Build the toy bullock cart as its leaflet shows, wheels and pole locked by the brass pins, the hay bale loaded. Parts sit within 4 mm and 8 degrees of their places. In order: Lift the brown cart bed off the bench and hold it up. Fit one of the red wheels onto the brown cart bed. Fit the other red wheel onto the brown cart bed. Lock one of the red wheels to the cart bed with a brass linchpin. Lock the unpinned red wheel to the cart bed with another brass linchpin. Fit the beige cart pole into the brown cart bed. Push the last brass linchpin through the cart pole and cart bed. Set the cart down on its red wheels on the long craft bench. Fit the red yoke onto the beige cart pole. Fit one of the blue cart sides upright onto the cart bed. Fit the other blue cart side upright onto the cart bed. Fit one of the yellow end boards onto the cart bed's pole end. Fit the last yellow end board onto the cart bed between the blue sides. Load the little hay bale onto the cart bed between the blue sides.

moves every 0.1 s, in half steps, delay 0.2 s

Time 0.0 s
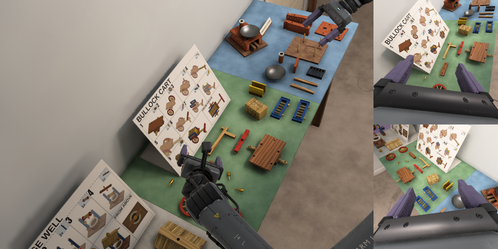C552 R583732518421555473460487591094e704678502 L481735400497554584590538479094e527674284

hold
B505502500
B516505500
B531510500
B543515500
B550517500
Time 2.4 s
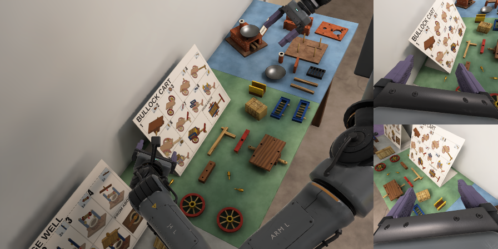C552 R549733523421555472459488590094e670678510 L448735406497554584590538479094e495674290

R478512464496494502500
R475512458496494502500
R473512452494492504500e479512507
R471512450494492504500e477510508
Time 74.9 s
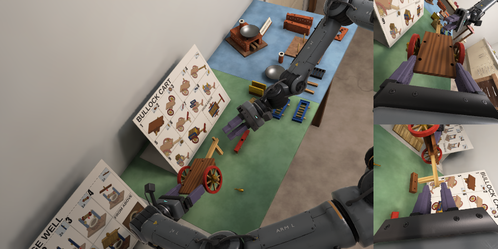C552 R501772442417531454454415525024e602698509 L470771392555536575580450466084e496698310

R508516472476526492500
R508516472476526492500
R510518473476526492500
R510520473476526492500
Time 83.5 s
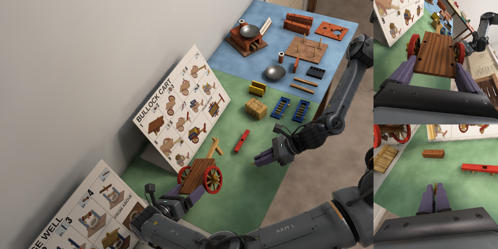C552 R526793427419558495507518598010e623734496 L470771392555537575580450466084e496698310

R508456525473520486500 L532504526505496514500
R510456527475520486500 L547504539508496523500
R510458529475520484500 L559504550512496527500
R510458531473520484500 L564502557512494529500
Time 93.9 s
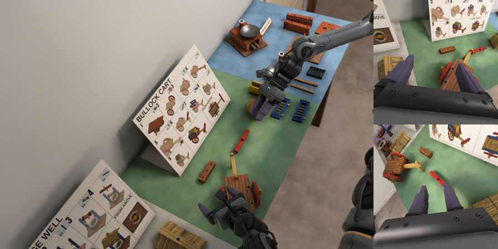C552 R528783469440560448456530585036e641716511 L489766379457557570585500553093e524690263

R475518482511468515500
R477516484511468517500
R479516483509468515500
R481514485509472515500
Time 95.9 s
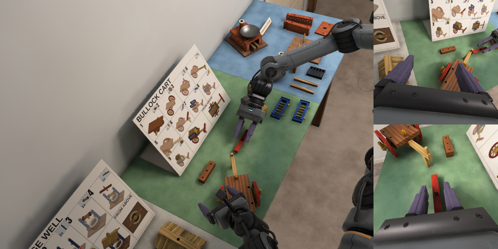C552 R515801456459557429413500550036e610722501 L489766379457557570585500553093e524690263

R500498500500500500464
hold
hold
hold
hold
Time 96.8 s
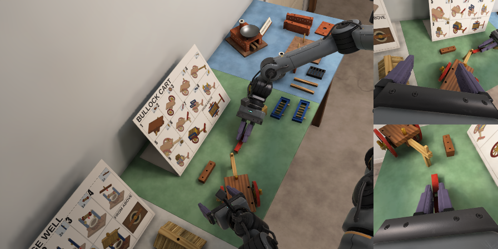C552 R515802455459557429414500550015e610722501 L489766379457557570585500553093e524690263

hold
R498482500500502500500
R496464498500506500500
R494458494500518500500
R489458485500530500500
R486458477500534500500
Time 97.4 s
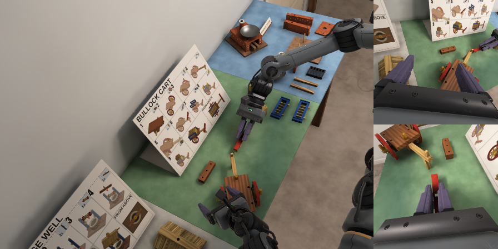C552 R514798455457557430415500552015e612721502 L489766379457557570585500553093e524690263

R482456473500536500500
R480458471500536500500
R480462467500536502500
R479468462500536502500
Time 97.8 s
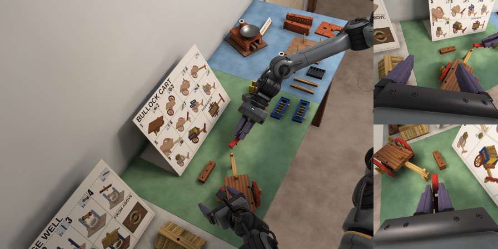C552 R511788451442558443430500571015e622723504 L489766379457557570585500553093e524690263

R479474462500536500500
R481480463500536500500
R482486467500536502500
R484496471500536502500
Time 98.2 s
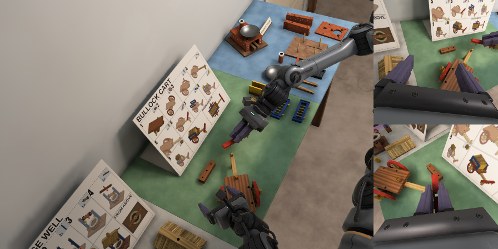C552 R507781443428558461452500588015e625728501 L489766379457557570585500553093e524690263

R486504475500534500500
R489512483500532500500
R495518490500528500500
R498528496500516500500
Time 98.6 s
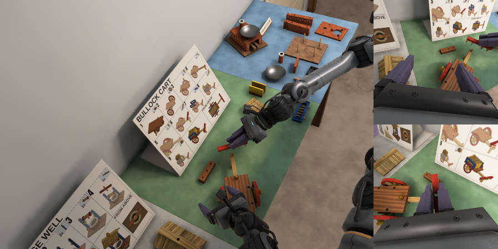C552 R503780437420557481477500597015e623736494 L489766379457557570585500553093e524690263

R500530500500506500500
R500520502
hold
hold
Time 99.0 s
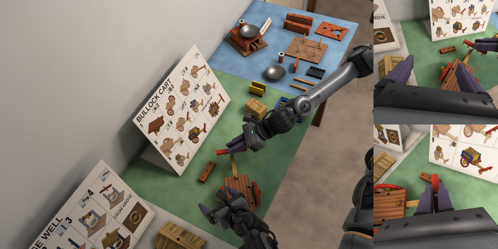C552 R502785435419557492490500600015e622740489 L489766379457557570585500553093e524690263

hold
R500506498502500502500
R500510498502502502500
R500510498
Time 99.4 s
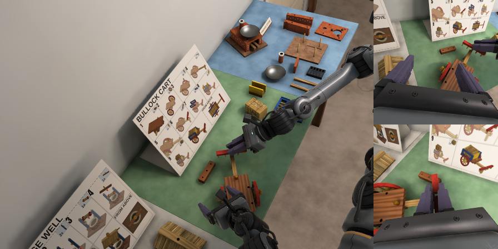C552 R502786435418557492490500600015e622741488 L489766379457557570585500553093e524690263

R500508500
R500508500
R500508500
hold
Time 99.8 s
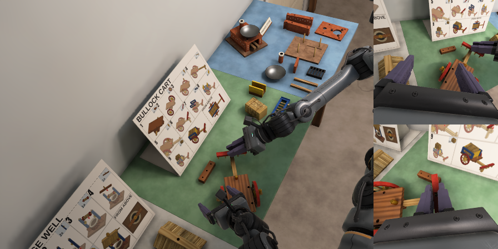C552 R502788435418557493491499600015e622741488 L489766379457557570585500553093e524690263

hold
hold
R498508500500498502500
R494516500
R496512500
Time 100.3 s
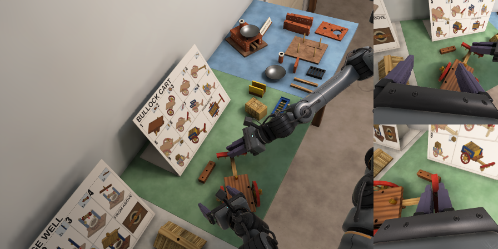C552 R502789435418557493491499600015e622741487 L489766379457557570585500553093e524690263

hold
hold
hold
hold
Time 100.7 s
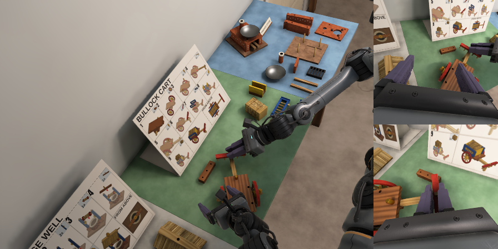C552 R502791435417556493490499600015e622742487 L489766379457557570585500553093e524690263

R500502500502500500513
hold
hold
hold
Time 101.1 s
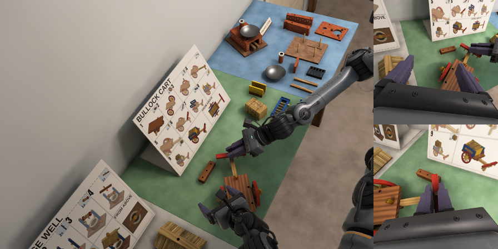C552 R502791435417556493491499600015e622742487 L489766379457557570585500553093e524690263

hold
hold
hold
hold
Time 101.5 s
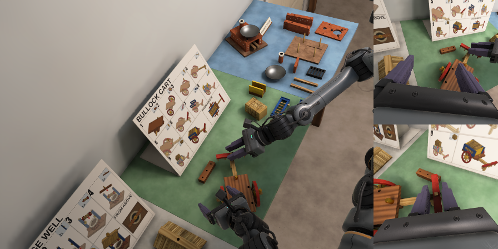C552 R502792435417556493490498600028e622742487 L489766379457557570585500553093e524690263

hold
R512482503500496500500 L505502518499504492500
R525468512500492498530 L512504537497506484500e479510519
R542468535502482496500 L518506557498508478500e468520534
R557478552502470494500 L523508568496510472500
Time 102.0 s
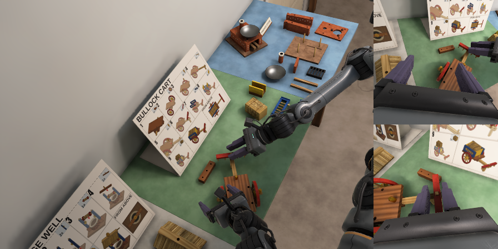C552 R504789435418556491488499599028e623741488 L490766382460559570586497551093e523691264

R565488569503466492500 L525508574494510470500
R569498577503466492500 L525506576494510470500
R569506581502468494500 L525506576494512470500
R570510583502470494500 L527508576494512468500
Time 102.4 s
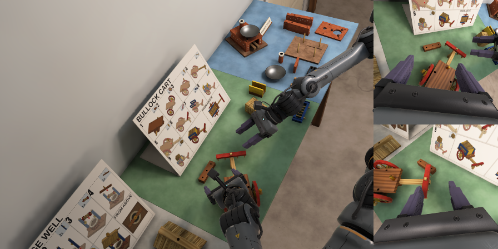C552 R516785447424560476468497595058e633730501 L495768397479568570587480545093e515696273

R568512585502472494500 L529508578494510468500
R566516585502474494500 L527506580494510470500
R564518585502476496500 L527504578496512470500e466518590
R564518585502476496500 L527504578496512470500
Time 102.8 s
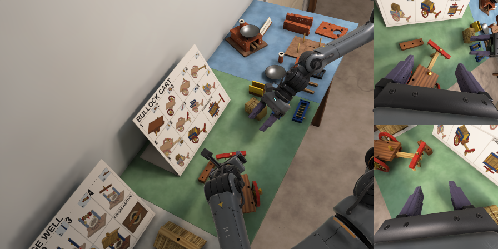C552 R531787466433564461448497585058e644716510 L501770414502573568583461540093e506704290

R564518585502476494500 L527504576494510470500
R564518585502476494500 L527504576494510470500
R564520585502474494500 L525504576496512470500
R564518583502474494500 L525502572496512470500
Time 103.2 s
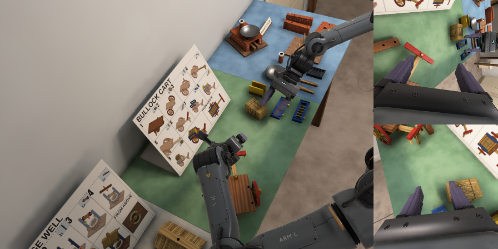C552 R546791485443567451433497574058e651707513 L507771431525573564575444535093e499708311

R561514578502476496500 L522502566496510472500
R557514572502476496500 L518502555496508476500
R546512557502480496500 L515502543497506482500
R533506540502484496500 L510500533497504488500
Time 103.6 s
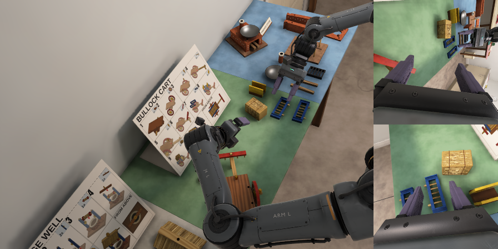C552 R560795502456569443420499560058e649703515 L512771447546566559563429531093e498710332

R519504521 L505500516498502494500
L502500504
hold
L500500498500500500500
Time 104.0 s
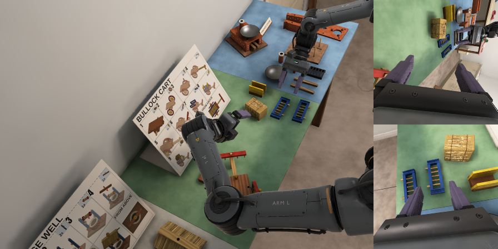C552 R566796510463570440415500552058e644702516 L514771453553563557558425530093e499710343

R498502500
R495516492
R491534483
R489538481
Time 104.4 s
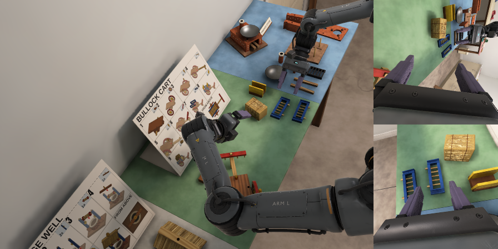C552 R566796510463571440415500552058e644702516 L514771452553563557558425530093e499710343

R493532487
R495526492e484510499
R495522492e486504499
R496514496
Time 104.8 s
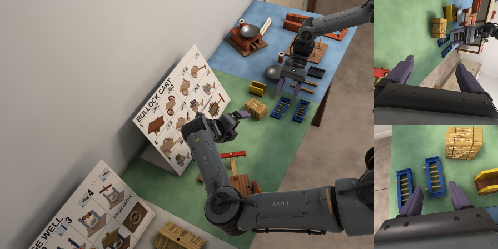C552 R564804507463570440415500552058e641706515 L514771452553563557558425530093e499710343

hold
hold
R500498500500498500460
R500500500500498500460
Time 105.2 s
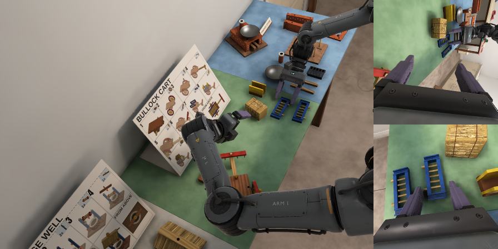C552 R563806506463571440415500553058e639707514 L514771452553563557558425530093e499710343

R498500500500500500460
R500500500
R500500500500500500460
R500500500500500500460
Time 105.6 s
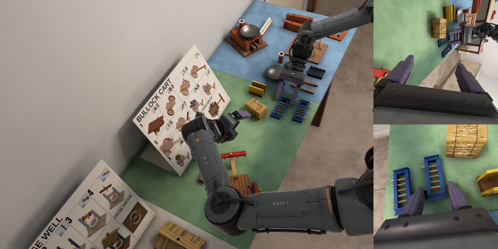C552 R563806506463571440415500552046e639707514 L514771452553563557558425530093e499710343

hold
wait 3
R500482500
R496462496500498504500
R485452487497492514500
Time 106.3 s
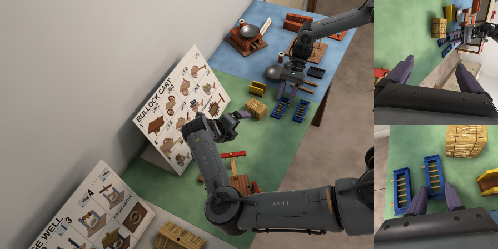C552 R563806506463571439415500552039e639707514 L514771452553563557558425530093e499710343

R472452474492486524500
R457454461490484527500
R447460450492484528500
R442466444492484530500
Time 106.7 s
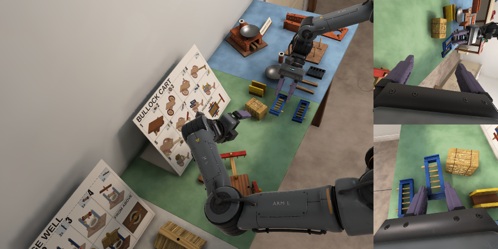C552 R559796502459564435412491546039e642704516 L514771452553563557558425530093e499710343

R436472437492484530500
R432478433492484530500
R431480431492484528500 L500500500
R430480433492484528500
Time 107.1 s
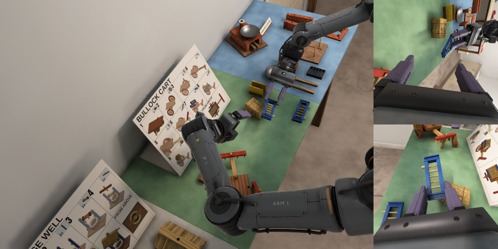C552 R545789489456550426410473536039e636704516 L514771452553563557558425530093e499710343

R430482435492484530500
R440482440492486528500
R449484448493488522500
R462486463495490518500
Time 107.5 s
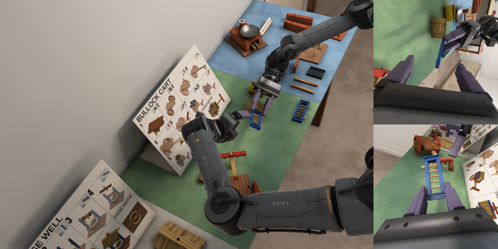C552 R530785474456536417414456527039e624707513 L514771452553563557558425530093e499710343

R472488474497492514500
R487494487497496508500
hold
hold
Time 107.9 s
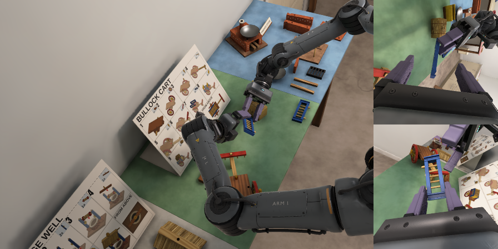C552 R522782466458527413418447522039e615709510 L514771452553563557558425530093e499710343

hold
L507512513500500500460
L516526523500502500460
L522528524500502500460
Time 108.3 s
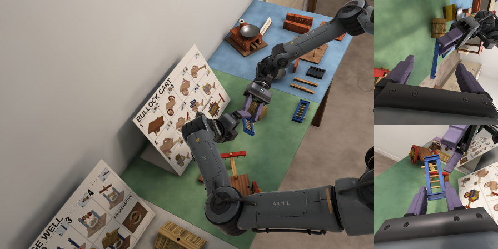C552 R522782466458527413419446523039e615710510 L514772453552563557558425530093e499710343

L519520519500500500460
L507512509500500500460
L502504504500500500470
hold
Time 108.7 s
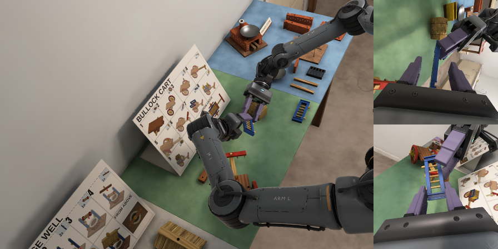C552 R523782466458527413419446523039e615710510 L518777457553563556558424530054e502712348

L500498500500500500460
L500500498500500500460
L498500500500500500460
L500500500500500500472
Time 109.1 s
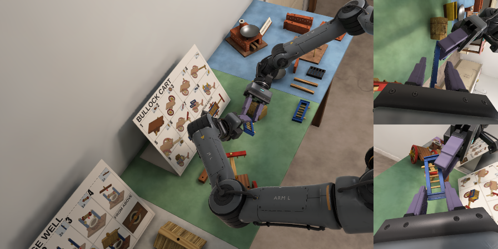C552 R523782466458527413419446523039e615710510 L518777457553563556558424530035e502713349

hold
L500500500
R498500500500500500514
hold
hold
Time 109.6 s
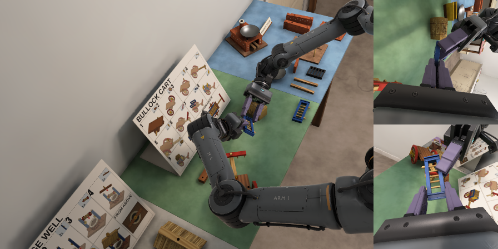C552 R523782466458527413419446522039e615710510 L518777457553563556558424530009e502713349

hold
hold
hold
hold
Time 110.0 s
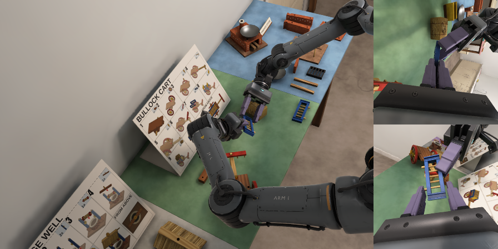C552 R522782466458527413419446522053e615710510 L518777457553563556558424530009e502713349

hold
R509494517
R516490533e513480511 L500500498
R519488541500504498500e519476515 L499500492502500504500
R521486538498510496500e533480516 L493500479503500510500
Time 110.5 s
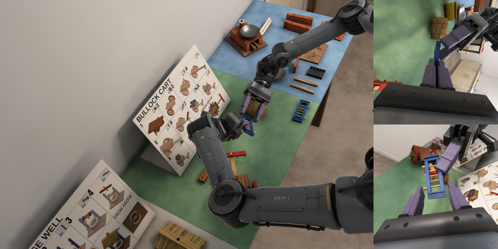C552 R523781468458527413419446523053e615709510 L518777457553563556558424530009e502713349

R522484532495520492500e549482517 L489498453507500519500
R524486528493528487500e563482518 L483494429508502527500
R527484522491530485500 L478490410510502531500
R529482520491532485500 L477488402512502533500
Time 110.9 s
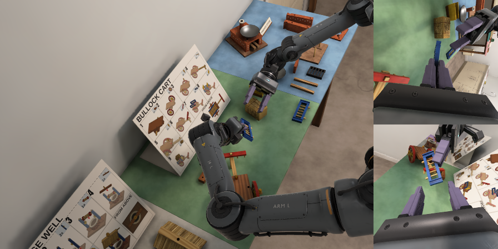C552 R528777477450527418419451533053e622704514 L516776450546567559566430527009e500713341

R529480516493532487500 L475486396512504535500
R531482512493530487500 L477484396510504535500
R532482508493530487500 L475484398512502535500
R532482506493532485500 L475488398512502535500
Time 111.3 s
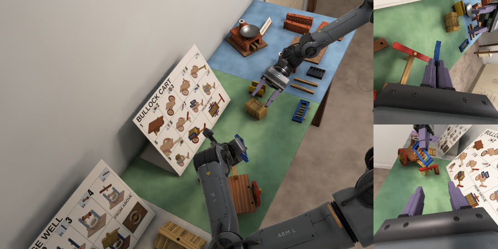C552 R535774480435529430425462554053e639701517 L511774428529571564583448520009e499710315

R534482504493532485500 L477492402512502535500
R534482506493530487500 L476496410512502535500
R532482506493530487500 L479504420512504535500
R532484504493530487500 L481510431512504535500
